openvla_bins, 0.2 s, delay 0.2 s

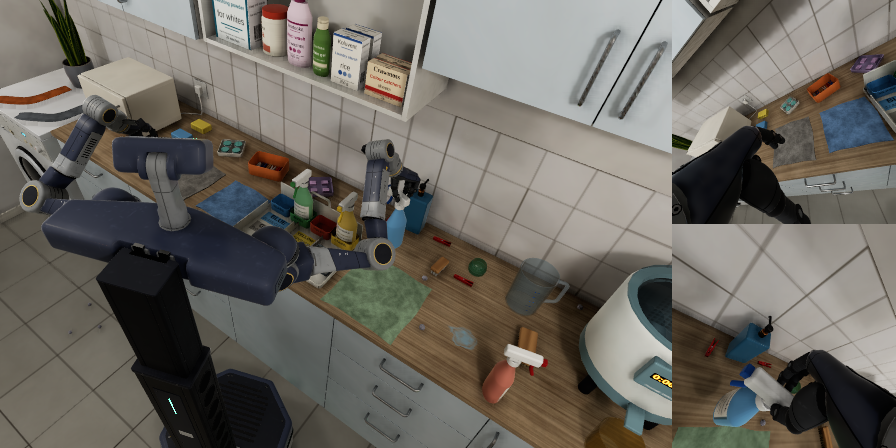R 221 -92 1420, 4 81 59, 82 -36 44, 19, tips 15 28 124, 24 62 125, 6 62 125, -10 42 56, -22 42 51. L -632 -243 1415, -6 72 70, -26 66 -70, 96, tips 15 12 123, 24 -105 124, 6 -106 125, -10 -40 66, -21 -38 60. Base. Camera 1197, 7 -71 -70

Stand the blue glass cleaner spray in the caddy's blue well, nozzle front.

114 126 116 130 107 108 10 128 128 128 128 128 128 128 128 128 128 128 128 128 128 128 128 128 128 128 128 128 255 128 128 128 128 128 128 128 128 128 128 128 128 128 128 128 128 128 128
